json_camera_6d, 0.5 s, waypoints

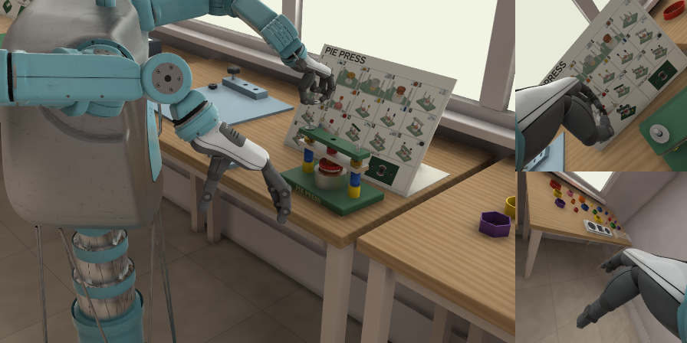R -22 53 913, -1 90 44, 99 8 -12, 96, tips 15 -12 123, 21 106 124, 4 106 125. L 148 -170 1569, 2 89 46, -82 28 -50, 9, tips 18 -30 107, 18 -63 108, 6 -45 64. Base. Camera 710, 1 -90 -44
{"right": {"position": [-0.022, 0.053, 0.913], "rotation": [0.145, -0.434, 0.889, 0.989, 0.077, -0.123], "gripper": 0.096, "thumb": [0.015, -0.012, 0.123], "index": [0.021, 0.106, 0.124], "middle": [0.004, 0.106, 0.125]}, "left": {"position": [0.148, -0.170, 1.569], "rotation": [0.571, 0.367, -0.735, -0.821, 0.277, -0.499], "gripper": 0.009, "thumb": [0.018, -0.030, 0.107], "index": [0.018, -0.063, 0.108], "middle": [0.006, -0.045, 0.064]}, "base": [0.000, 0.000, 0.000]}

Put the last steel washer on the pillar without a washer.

{"right": {"position": [-0.022, 0.053, 0.913], "rotation": [0.144, -0.435, 0.889, 0.989, 0.077, -0.123], "gripper": 0.096, "thumb": [0.015, -0.012, 0.123], "index": [0.021, 0.106, 0.124], "middle": [0.004, 0.106, 0.125]}, "left": {"position": [0.221, -0.109, 1.395], "rotation": [0.402, 0.404, -0.821, -0.915, 0.206, -0.347], "gripper": 0.000, "thumb": [0.018, -0.032, 0.105], "index": [0.019, -0.058, 0.106], "middle": [0.006, -0.045, 0.064]}, "base": [0.000, 0.000, 0.000]}
